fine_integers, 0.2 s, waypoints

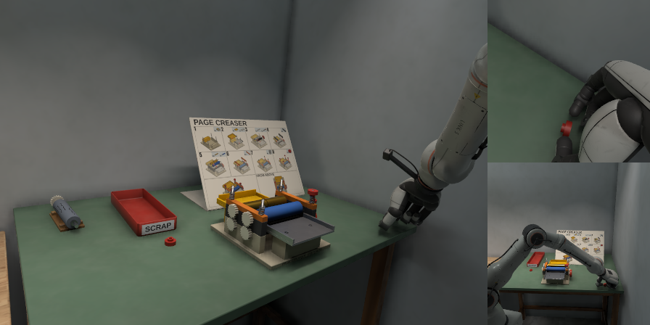R 612 -516 9, 32 19 -93, 50 -87 -1, 21, tips 24 37 155, 24 96 156, 9 61 105, -14 57 94, -31 56 85. Base. Camera 56 250 335, 87 -45 -20, -44 -89 8
61239,-51581,905,-28812,-7729,-5618,2082,2438,3661,15473,2387,9597,15636,914,6148,10510,-1437,5688,9414,-3061,5556,8500,0,0,0

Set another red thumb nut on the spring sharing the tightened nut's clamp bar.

61430,-51560,995,-28173,-7563,-7249,2081,2441,3618,15472,2451,9610,15634,912,6149,10522,-1454,5652,9364,-3025,5556,8507,-1,5,1
